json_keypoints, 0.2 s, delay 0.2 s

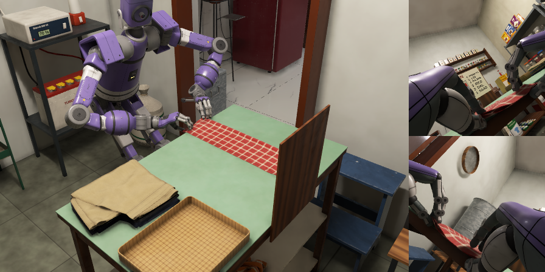R 470 -45 804, 67 47 -58, 47 34 82, 19, tips 16 29 124, 21 62 126, 4 64 125, -13 62 122. L 470 68 811, 68 -46 -57, -47 33 -82, 0, tips 14 -38 125, 21 -52 126, 3 -51 125, -12 -47 122. Base. Camera 1571 -1169 1766, -56 63 -54, 75 66 -2
{"right": {"points": [389.3, -101.4, 873.2, 460.4, -51.7, 788.0, 478.8, -38.5, 820.1], "thumb": [15.6, 28.8, 124.4], "index": [20.9, 62.0, 125.5], "middle": [3.6, 64.2, 125.0], "ring": [-12.5, 62.1, 121.5]}, "left": {"points": [388.6, 123.4, 879.9, 465.0, 71.0, 802.9, 474.4, 64.4, 819.3], "thumb": [14.4, -37.5, 125.1], "index": [21.3, -52.1, 126.2], "middle": [2.6, -51.1, 125.4], "ring": [-12.3, -47.3, 121.8]}, "base": [0.0, 0.0, 0.000]}

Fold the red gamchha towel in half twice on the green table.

{"right": {"points": [388.7, -100.8, 876.3, 463.2, -48.7, 796.9, 474.9, -40.2, 817.4], "thumb": [14.9, 36.2, 124.4], "index": [21.0, 52.7, 125.7], "middle": [3.6, 56.8, 125.0], "ring": [-12.5, 54.0, 121.6]}, "left": {"points": [388.7, 123.4, 879.7, 465.1, 71.1, 802.7, 474.4, 64.5, 819.1], "thumb": [19.7, -75.6, 105.1], "index": [18.5, -29.3, 114.9], "middle": [4.7, -40.0, 119.6], "ring": [-12.3, -47.7, 121.7]}, "base": [0.2, 0.0, 0.000]}
